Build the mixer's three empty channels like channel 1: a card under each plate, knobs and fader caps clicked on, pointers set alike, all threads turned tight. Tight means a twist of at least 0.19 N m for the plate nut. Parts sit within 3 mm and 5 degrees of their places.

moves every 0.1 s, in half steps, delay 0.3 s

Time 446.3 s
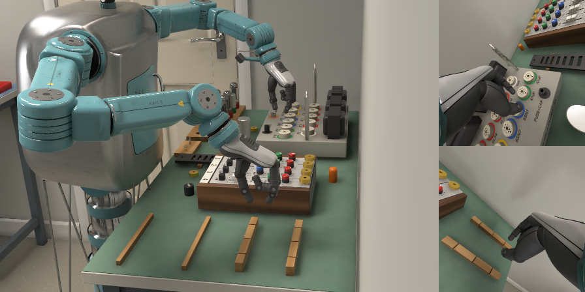C521 R511630511500600500598500478012t515528624i515566625m506544575e423575481 L537634670494600505429492570015t515474625i516433625m506456574e479572738

L519502607499506498500
L519502609499506498500
L519500609498506496500
L519500609498506496500
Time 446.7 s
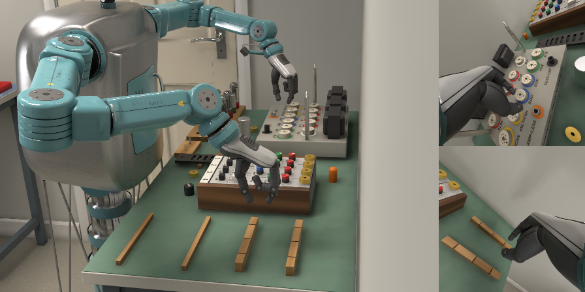C521 R511630511500600500598500478012t515528624i515566625m506544575e423575481 L541634693496600504432494573015t515474625i516433625m506456574e468570744

L519502607499506498500
L519508607499506498500
L520516604499506498500
L519534596499504498500
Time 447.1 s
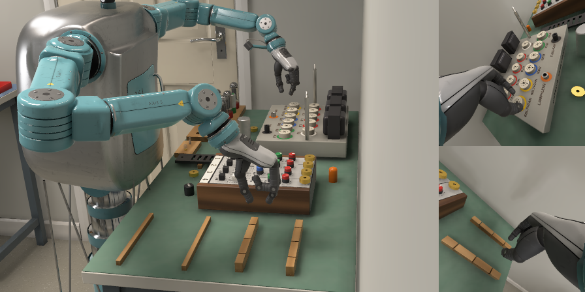C521 R511630511500600500598500478012t515528624i515566625m506544575e423575481 L546634716498600502434497575015t515474625i516433625m506456574e464570745

L515552583499504498500e555518477
L509564559499504498500
L508562536501504497500
L500558515
